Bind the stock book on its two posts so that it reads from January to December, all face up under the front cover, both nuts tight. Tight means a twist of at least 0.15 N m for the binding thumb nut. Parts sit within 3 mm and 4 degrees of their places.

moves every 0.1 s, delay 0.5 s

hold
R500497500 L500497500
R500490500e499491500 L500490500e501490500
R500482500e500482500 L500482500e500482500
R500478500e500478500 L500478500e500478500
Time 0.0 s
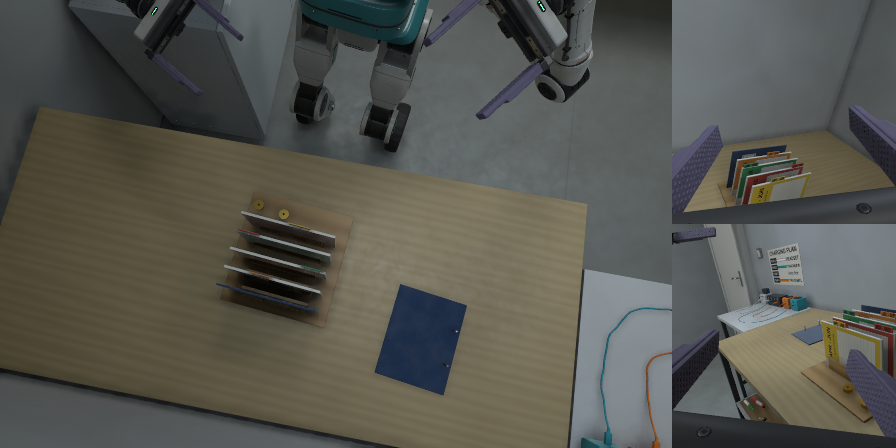C579 R437711371575507435436532430128e415758461 L541660336426507433435463567128e617725373

R500479500e500479500 L500480500e500479500
R500484500e502481501 L500484500e497485501
R500492500e503489501 L500492500e497493500
L500498500
hold
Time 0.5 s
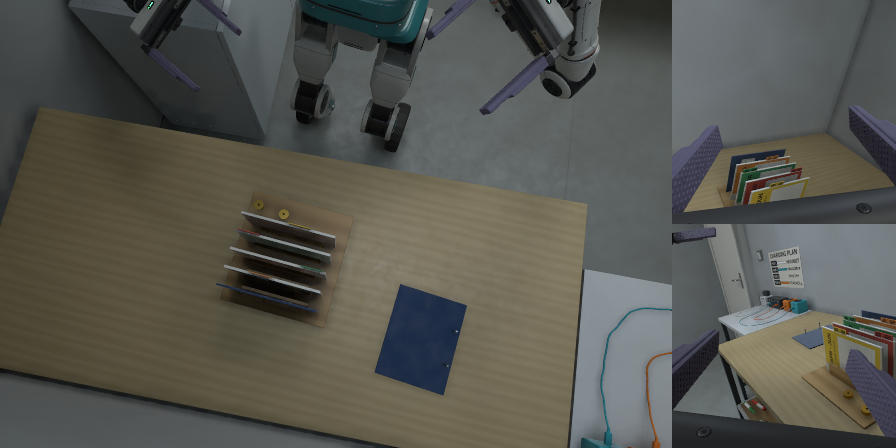C579 R437705371575507435436532430128e414754461 L541654336426507433435463567128e617720373

hold
hold
hold
B500500504
B500500513
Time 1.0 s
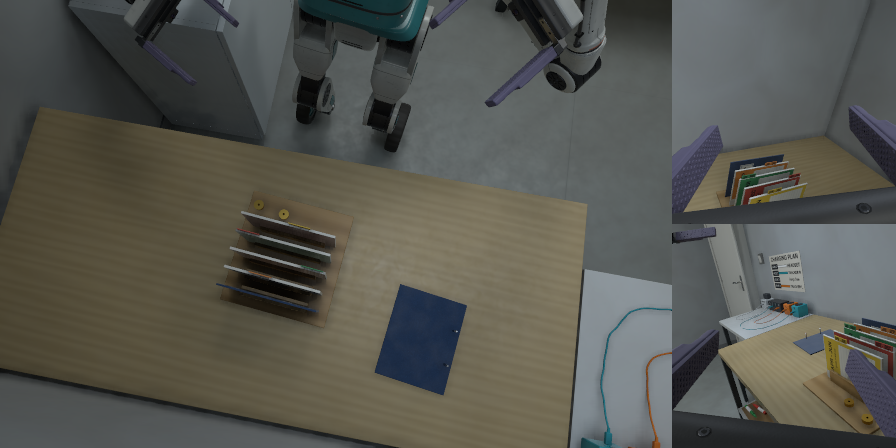C579 R437700371575507435436532430128e415747462 L541648336426507433435463567128e616714373

B500500524
L501500500 B500500534
R501500499 B500500544
L501500500 B500500553
B500500561
B500500567
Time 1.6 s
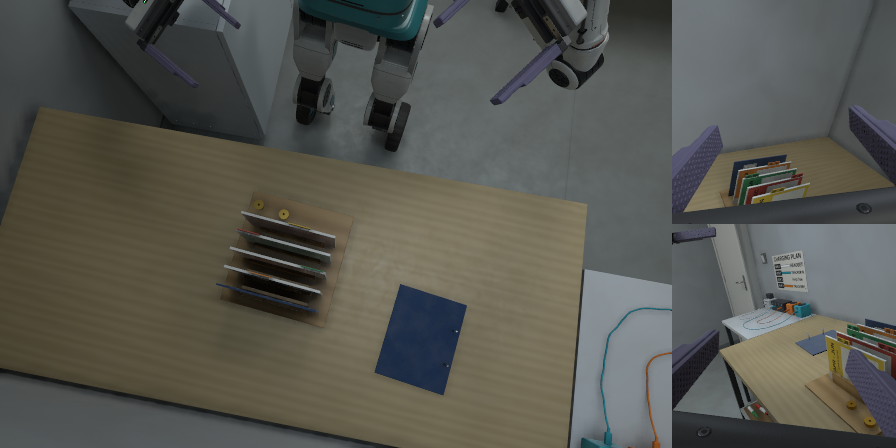C579 R439700369577507437438532428128e415747460 L544648336428507431434463565128e618713375

B500500572
B500500576
B500500578
L501500501 B500500578
B500500578
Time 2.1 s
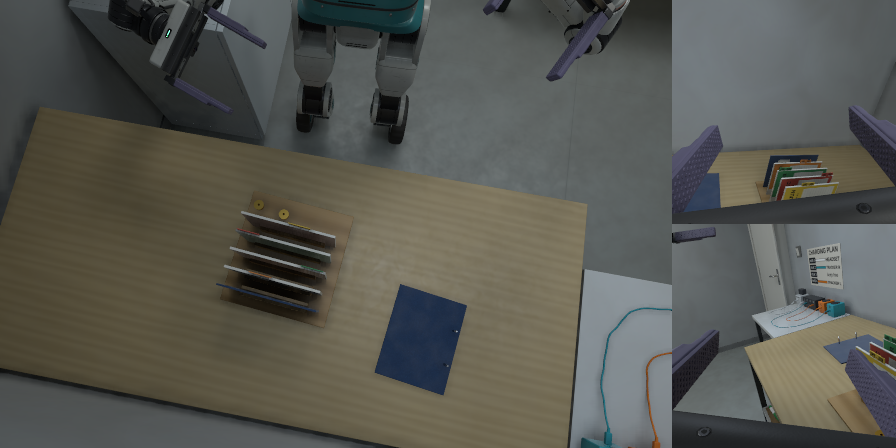C579 R456700356588507453453532418128e414747442 L565648345443507418422463551128e629714395

R500500500500500500500 B500500576
B500500571
L499500499 B500500566
B500500560
B500500552
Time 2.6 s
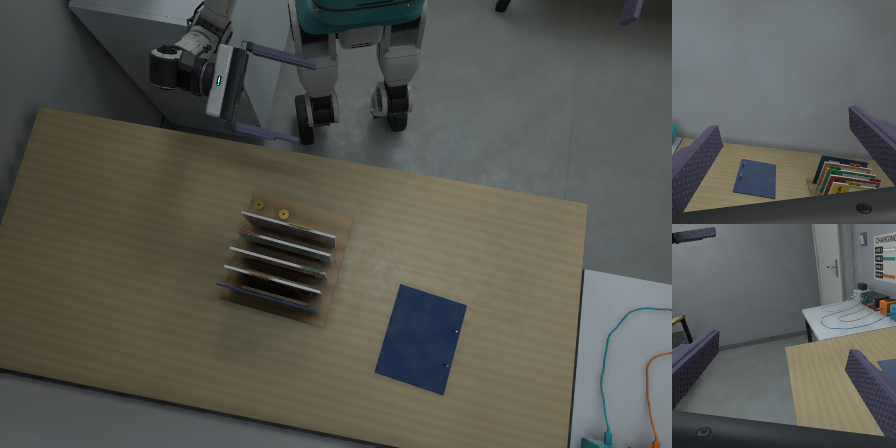C579 R485700344598507480479532408128e420747415 L593648365469507405411463527128e640714431

B500500542
R499500500 B500500533
B500500523
L499500499 B500500512
R499500500 B504500503
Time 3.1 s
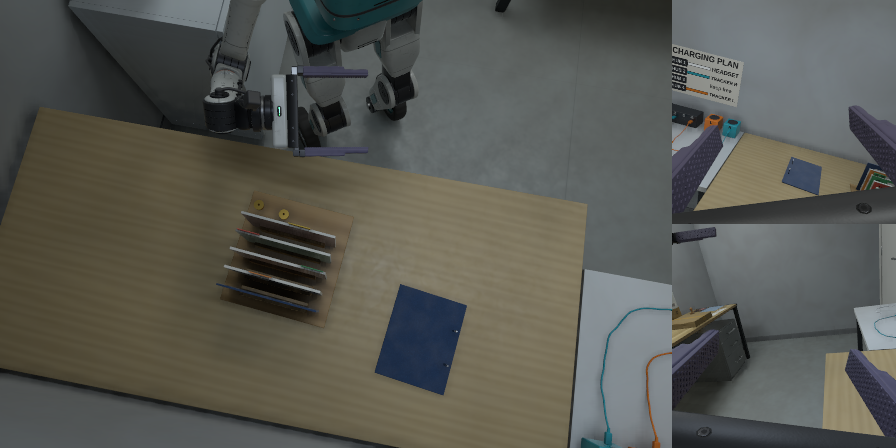C579 R513700341600507506503532405128e433747392 L612648388494507400407463503128e640714465

B515500500
L501500498 B530500500
B544500500
B553500500
B556500501
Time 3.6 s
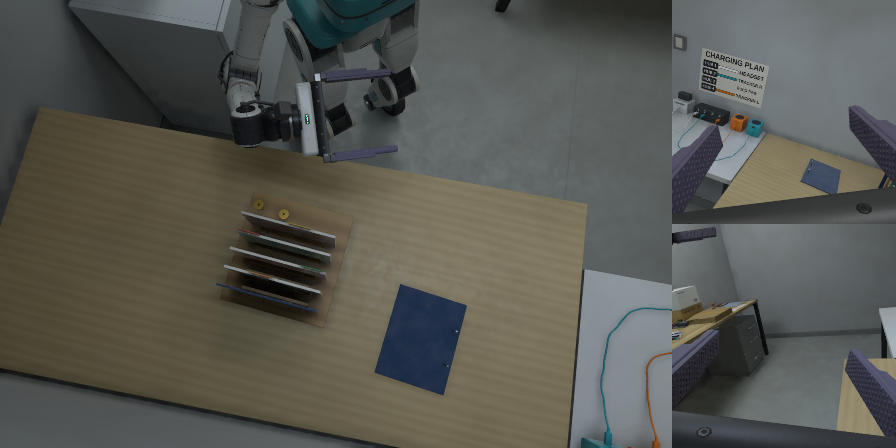C579 R523700342599507515512532406128e440747384 L617648398503507400407463495128e638714479

B554500501
B547500500
B536500500
B521500500
B506500498
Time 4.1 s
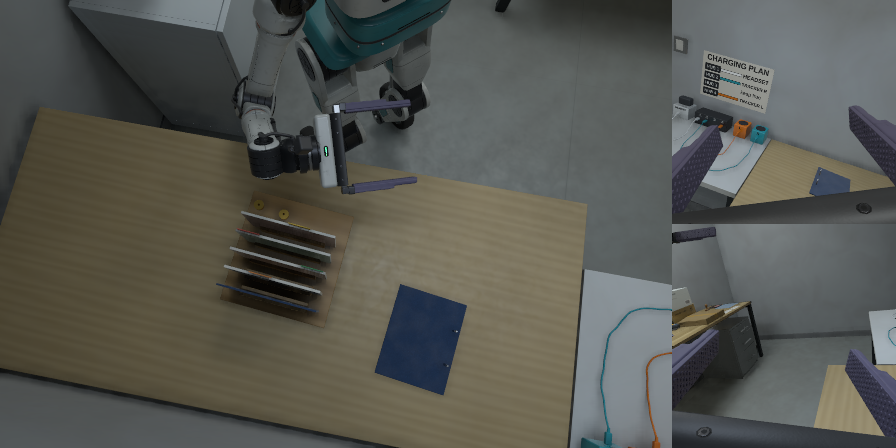C579 R533700324599507515512532406128e448747369 L628648379503507400407463494128e647713464

B499500488
B498500474
R499500499 B500500458
L500501498 B500500446
R499500500 L499500499 B501500437
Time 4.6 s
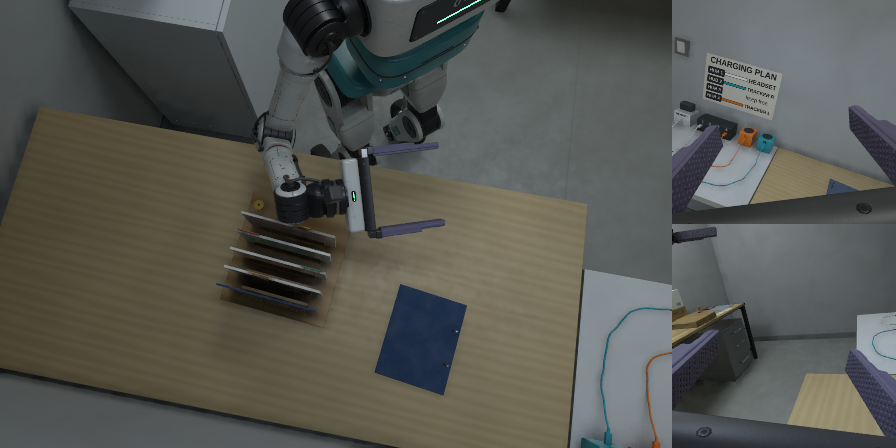C579 R543700306599507515512532406128e460747349 L638648362503507400407463494128e658713445

B501500431
R500500500500501500500 B500500430
R500500500 B500500433
B500500440
L500500500 B500500449
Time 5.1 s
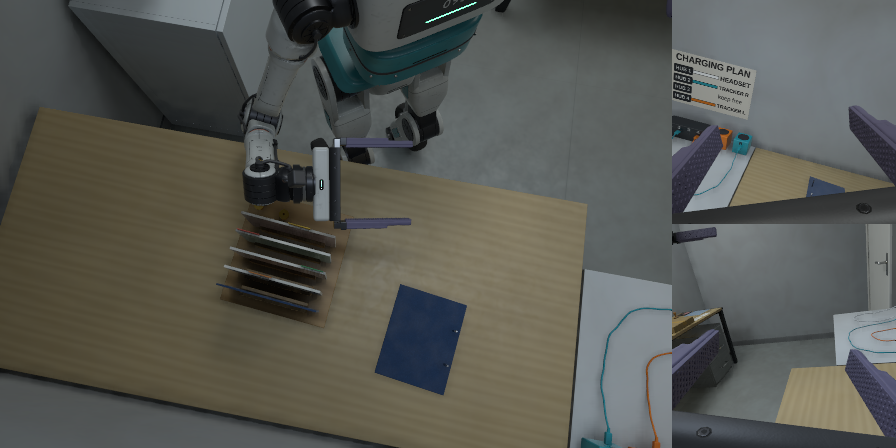C579 R527700307600507501499532405128e453747358 L629648348489507401407463508128e661713430

B500500462
R501500500500499500500 B500500477
L501500501
L502500501
R501500500
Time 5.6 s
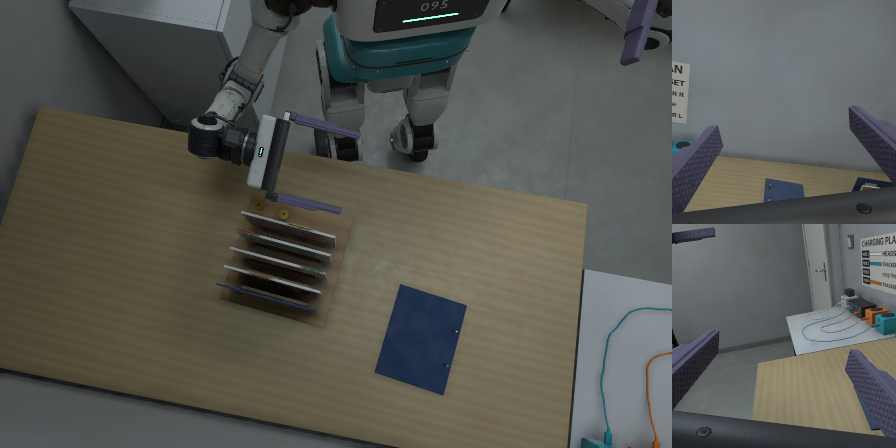C579 R501700311597507475474532409128e441747381 L609648326465507407412463530128e661713397

hold
hold
hold
hold
R503499500499499500500
